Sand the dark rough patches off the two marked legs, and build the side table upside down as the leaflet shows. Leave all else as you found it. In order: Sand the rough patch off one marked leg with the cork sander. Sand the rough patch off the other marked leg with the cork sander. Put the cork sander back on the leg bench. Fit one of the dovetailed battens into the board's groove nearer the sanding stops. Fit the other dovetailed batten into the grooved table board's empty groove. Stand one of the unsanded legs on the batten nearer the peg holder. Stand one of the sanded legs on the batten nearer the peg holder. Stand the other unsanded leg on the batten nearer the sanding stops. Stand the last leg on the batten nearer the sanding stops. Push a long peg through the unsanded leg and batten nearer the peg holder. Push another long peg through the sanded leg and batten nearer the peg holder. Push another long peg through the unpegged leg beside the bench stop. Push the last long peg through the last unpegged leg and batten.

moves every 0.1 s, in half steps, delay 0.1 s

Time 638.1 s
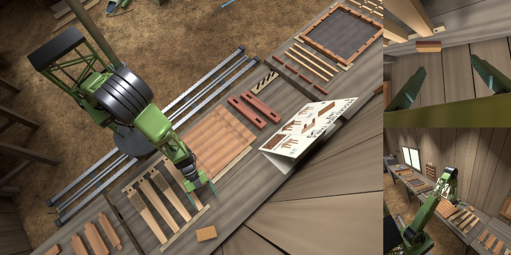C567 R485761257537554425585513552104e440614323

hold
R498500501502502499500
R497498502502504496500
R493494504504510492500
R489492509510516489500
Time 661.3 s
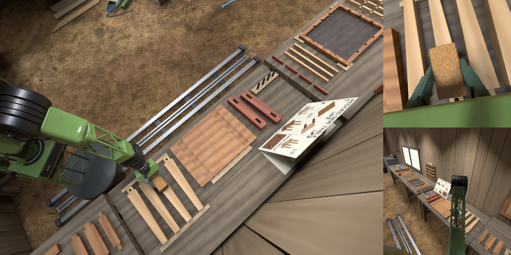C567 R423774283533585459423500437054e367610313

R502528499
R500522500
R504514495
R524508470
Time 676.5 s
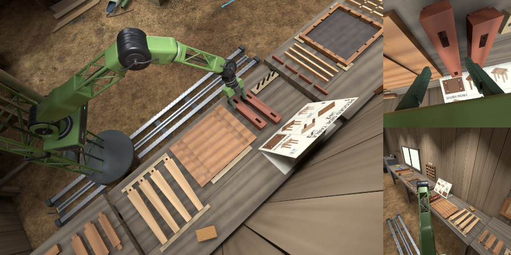C567 R540769391533585459578500563076e426649398

hold
R500500500500500500500
hold
hold
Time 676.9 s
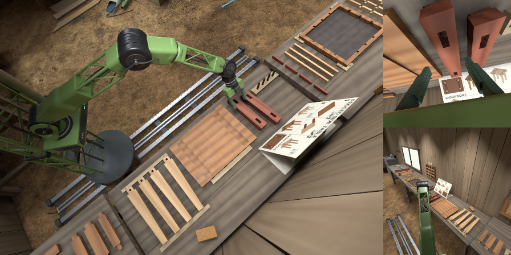C567 R540770391534585459577500563076e426649398

R508500497
R516506492500498500500
R522514486
R526520481
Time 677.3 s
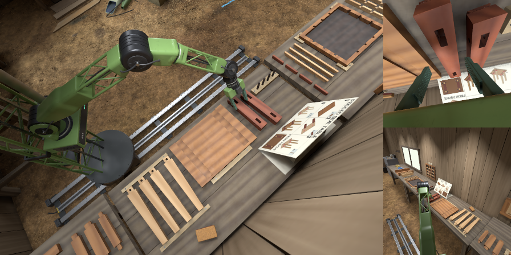C567 R542771390534585459577500564076e427651397

R527528480
R525532479500498500500
R518532481
R513534484
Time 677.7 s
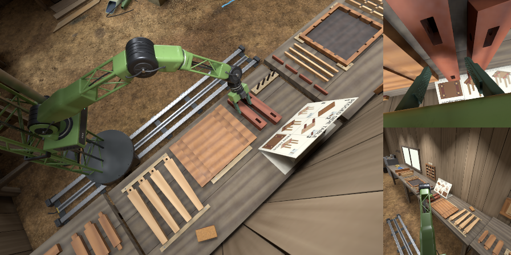C567 R548777385534585459576500565076e431658394

R513532487
R511526488
R508520490
R504510495
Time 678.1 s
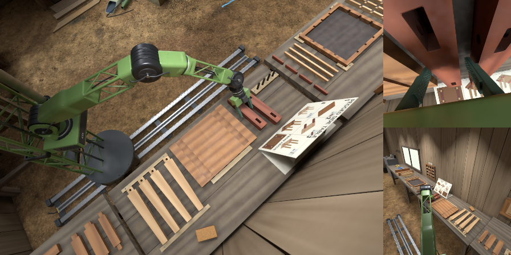C567 R550783383534585459576500565076e434665393

R502502499
R502502499500500500460
R500502500500500500460
R499500498500500500460
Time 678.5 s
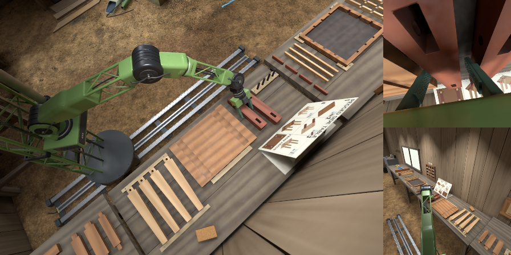C567 R551784382534585459576500565070e434666392

R500498500500500500460
R500500500500500500460
R500500500500500500490
R500500500500500500490
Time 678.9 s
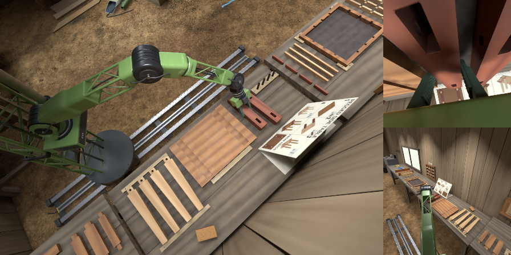C567 R550784382534585460576500565049e434666392

R500500500500500500490
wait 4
R500492500
R497482499
R489466498
R475456495
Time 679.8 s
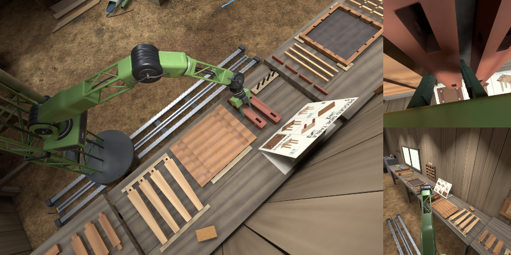C567 R550782382534585460576500565049e434665392

R451452491497500499500
R432456487497502499500
R412468483496502501500
R399482480493502500500
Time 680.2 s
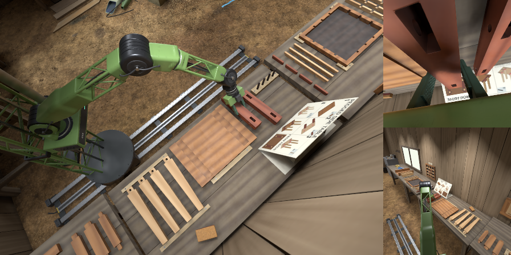C567 R538773380535584458577500564049e428650391

R391490480493502500500
R390492479493504500500
R390496479
R391498480496500501500
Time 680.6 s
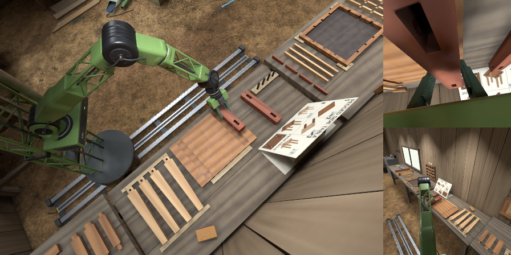C567 R515771375535581453578503563049e419634391

R391498480497500499500
R390500481
R390500481
R390502481503500501500
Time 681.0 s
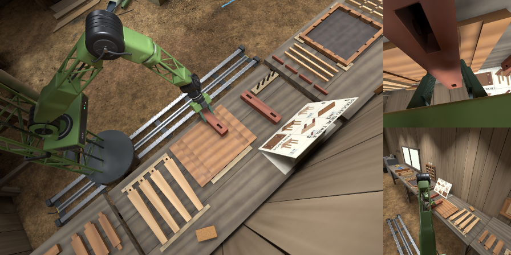C567 R491771370536581453577503563049e411622390

R391504483506500501500
R391504483507500503500
R394504484507500503500
R400504482507502503500
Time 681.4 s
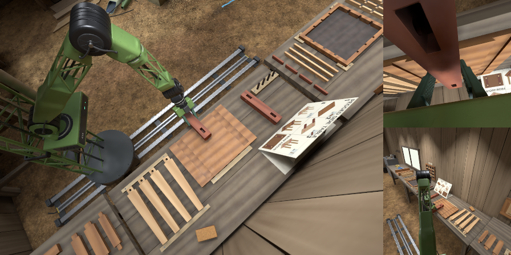C567 R468772367535583456577501564049e405613388

R418504484505502504500
R440502489
R465500494
R483498497
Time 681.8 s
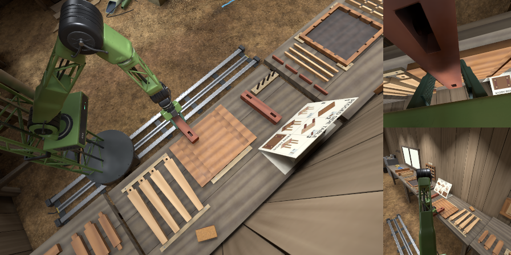C567 R451773364534585459577500563049e401608386

R494500499
R498498501502500499500
hold
R500498500500500500500
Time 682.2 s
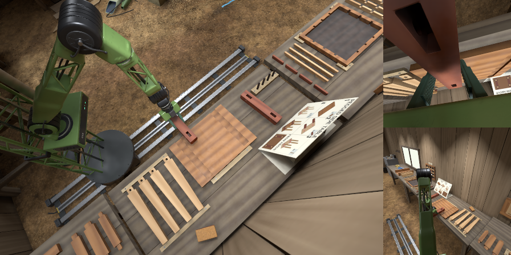C567 R450773364534585459577500563049e400607385

hold
hold
R491498501
R480498506
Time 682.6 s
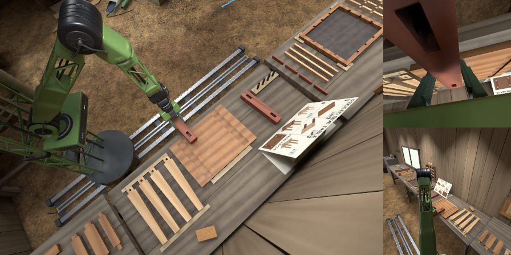C567 R450773364534585459577500563049e400607385

R462498511
R448500515
R434500519
R426500522
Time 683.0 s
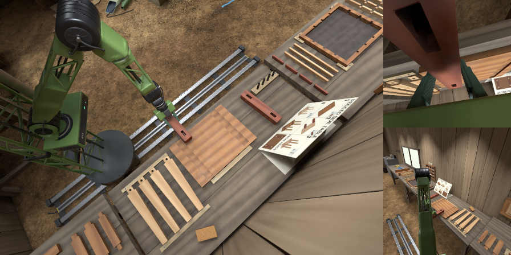C567 R441773366534585459577500563049e399606388

R426500522
R432506521
R446512519501500502500
R461518514
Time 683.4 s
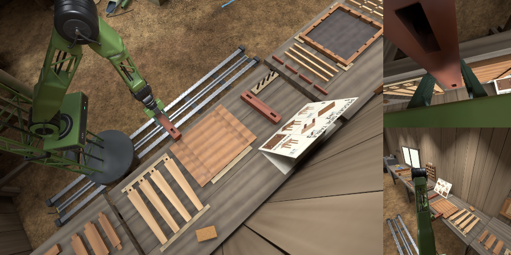C567 R426774371534585459577500563049e396605394

R480520506
R494518502
R504512495
R510506489
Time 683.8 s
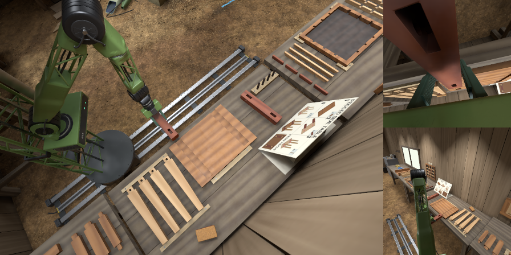C567 R422779372533585459577500563049e399609398

R513502484
R513498484
R512498485
R510498486
